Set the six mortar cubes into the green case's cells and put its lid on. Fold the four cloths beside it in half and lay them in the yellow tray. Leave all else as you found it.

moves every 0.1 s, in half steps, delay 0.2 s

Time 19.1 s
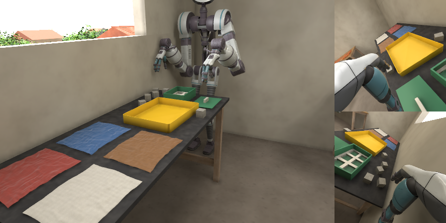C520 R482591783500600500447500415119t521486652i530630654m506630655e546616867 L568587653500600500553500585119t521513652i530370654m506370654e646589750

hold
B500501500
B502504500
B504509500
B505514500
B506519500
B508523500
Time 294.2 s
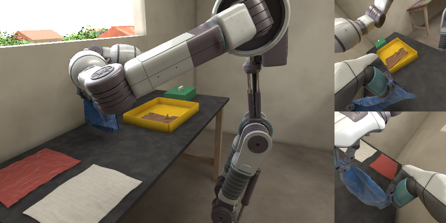C520 R386588554500600500450500413000t520548652i531562654m507557652e504548609 L426587530501600500448501414000t523455651i529435653m507442653e458540410

R549476532500502500500 L551472529
R549482532e541500549 L551480530
R550488534 L551484532500500500500
R552494535 L553490533e495498515
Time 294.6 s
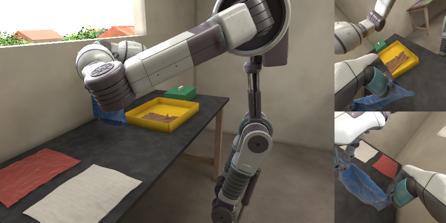C520 R397582560499600501449500414000t520548652i531562655m507557652e512549619 L437580536500600500448500414000t523455651i529435653m507442653e457539411

R554498537 L556496536e495500517
R554500535 L556498536
R554502535 L556500536
R552502537 L554500535
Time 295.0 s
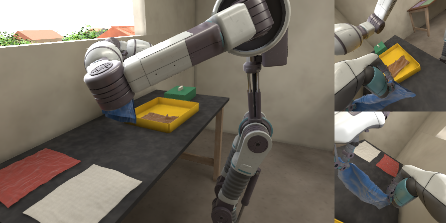C520 R407580567499600501449500414000t520548652i531562655m507557652e522549628 L447578541499600500449499414000t523455651i529435653m507442653e456539414

R552500537 L556500536
R554502537 L556500536
R554500535 L556500536
R554500535 L554498535
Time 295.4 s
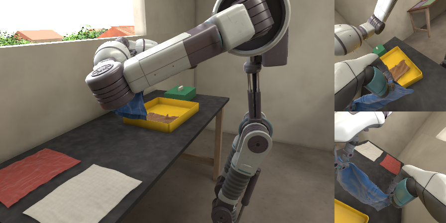C520 R420580575499600501449500414000t520548652i531562655m507557652e533551636 L461578550499600500449499414000t523455651i529435653m507442653e455541420

R552502535 L556500536
R552502537 L556500536
R552502537 L557500534e495504536
R554504537 L554502535
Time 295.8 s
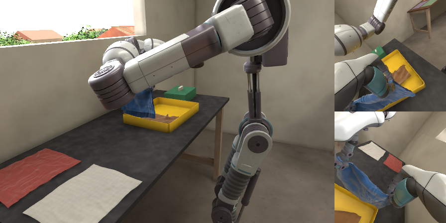C520 R431581583499600501449500414000t520548652i531562655m507557652e545551644 L473578558499600500449500414000t523455651i529435653m507442653e454543427

R552504537 L554502537
R550506538e555482529 L552506537
R545512539 L548510538
R541518541 L543516541
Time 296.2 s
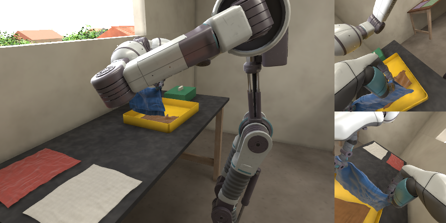C520 R443581591499600501449500414000t520548652i531562655m507557652e557549650 L484578565499600500448499414000t523455651i529435653m507442653e454545435

R537524542 L538522544
R534528545 L536528546
R531530547 L532530545
R526528542 L529530540
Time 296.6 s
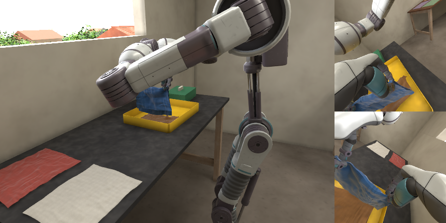C520 R451584598500600501449500414000t520548652i531562655m507557652e569546655 L493581573500600500448500414000t523455651i529435653m507442653e455548445

R522524533 L524526535
R514518523 L515516525
R509512516 L509510516
R505504507 L505506507
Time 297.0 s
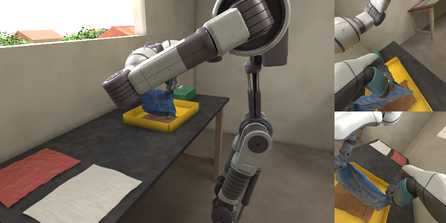C520 R458590608500600500449500414000t520548652i531562655m507557652e577545657 L500588583500600499448499414000t523455651i529435653m507442653e457552455

hold
hold
hold
hold
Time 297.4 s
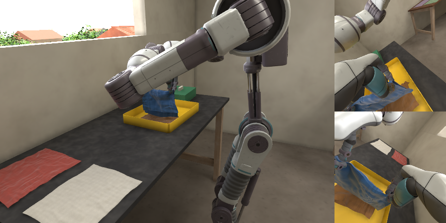C520 R459592610500600500449500414000t520548652i531562655m507557652e579545657 L502589585500600500448500414000t523455651i529435653m507442653e458553457

hold
hold
hold
R500500500
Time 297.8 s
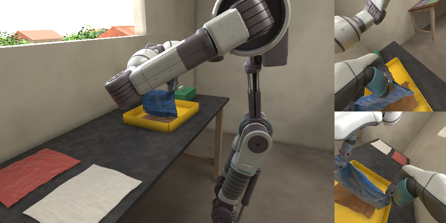C520 R459592610500600500449500414000t520548652i531562655m507557652e579545657 L502589585500600500448500414000t523455651i529435653m507442653e458553457

hold
L500498500
hold
L500500500
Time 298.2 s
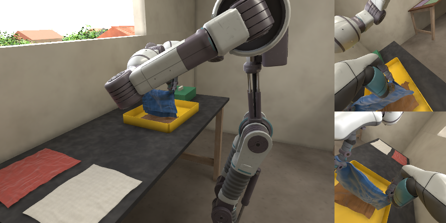C520 R459592610500600500449500414000t520548652i531562655m507557652e579545657 L502589585500600500448500414000t523455651i529435653m507442653e458553457

R501504504 L503506505
R504510509 L506510509
R509518516 L509516516
R512522521 L512522521500498500500
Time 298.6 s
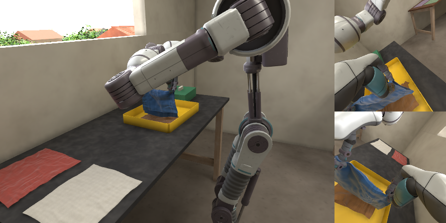C520 R459592610500600500449500414000t520548652i531562655m507557652e579545657 L502589585500600500448500414000t523455651i529435653m507442653e458553457

R512526523 L514526523
R512526523 L513526525
R512526521 L511524525
R512526521 L512526523
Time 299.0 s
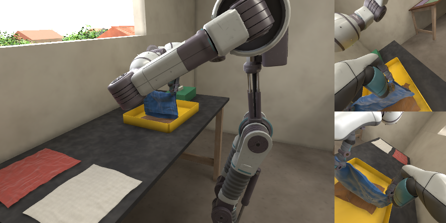C520 R461596614500600500449500414000t520548652i531562655m507557652e582545658 L504593588500600500449500414000t523455651i529435653m507442653e460556461

R512524521 L514526523e508508520
R512524523500498500500 L514528523500498500500
R512526523 L512526523
R512526523 L514528523
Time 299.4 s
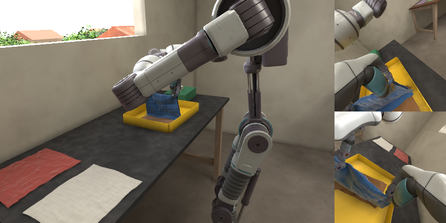C520 R464602619500600500449500414000t520548652i531562655m507557652e585545658 L507599594500600500449500414000t523455651i529435653m507442653e462558466

R512524521 L512526523
R512524523 L512526523
R512526523 L514526523
R512526523 L514528523
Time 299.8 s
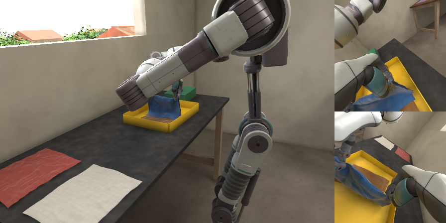C520 R467608623500600500450500414000t520548652i531562655m507557652e588545658 L510605599500600499450499413000t523455651i529435653m507442653e465561470

R512526521500498500500 L514526523502498500500
R512524521 L514526523
R512524521 L514526521
R512524523 L512526523
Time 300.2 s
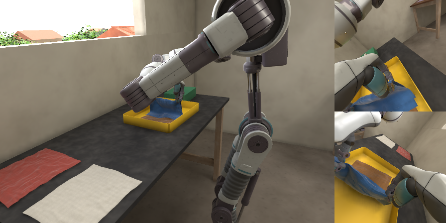C520 R470613628500600500450500413000t520548652i531562655m507557652e590546658 L513611604500600500450500413000t523455651i529435653m507442653e468564475

R512526523e506496501 L514526523500498500500
R512524523500498500500 L514526523
R512524523 L514526523
R512526521 L514526523
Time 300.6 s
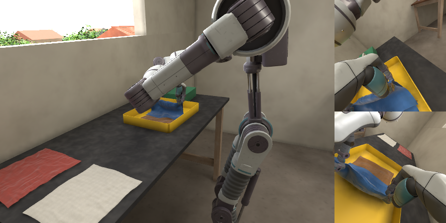C520 R472619633500600500450500413000t520548652i531562655m507557652e592546658 L515617609500600500451500413000t523455651i529435653m507442653e471566479

R512524523 L514526523
R513522525500498500500 L513524525502498500500
R514522523 L513524525
R514522523 L513524525500498500500
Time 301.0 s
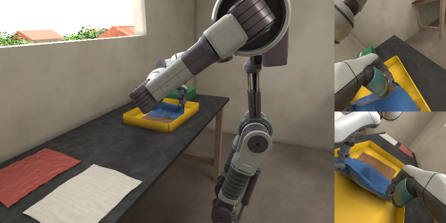C520 R475624638500600500451500413000t520548652i531562655m507557652e593546657 L518622614500600500451500413000t523455651i529435653m507442653e475569484

R511522525 L515522525
R513522525 L515522525
R514520523 L512522523
R511516518500498500500 L510518520
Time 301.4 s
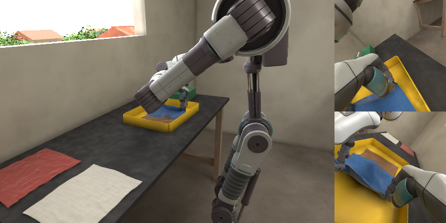C520 R478629643500600500452500412000t520548652i531562655m507557653e594547657 L521627620500600500452500412000t523455651i529435653m507442653e479571489

R507512514 L507514514
R504508509 L508508510
R503504507 L503504505500498500500
hold
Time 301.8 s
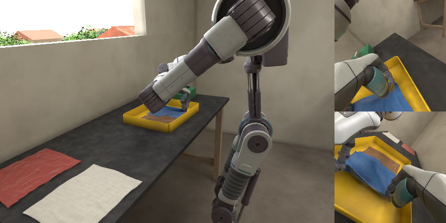C520 R480632647500600500453500412000t520548652i531562655m507557653e595548657 L524631624500600500452500412000t523455651i529435653m507442653e482572493

hold
hold
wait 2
R500498498
hold
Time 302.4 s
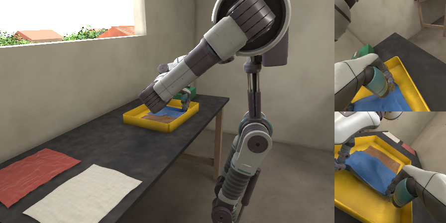C520 R481633648500600500453500412000t520548652i531562655m507557653e595548657 L524632625500600500453500412000t523455651i529435653m507442653e483572493

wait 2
Rt504519493i498485494m500496498 Lt500486495i500510496m500504497
Rt503512497i499492497m500501500 Lt500491498i500504499m500498499
Rt502503500i500502499m499509501 Lt499497501i501497501m499490501
Rt503499501i500507500m499510501 Lt498501502i501493502m500487502
Ri500507499m499511501 Lt498502502m500488502
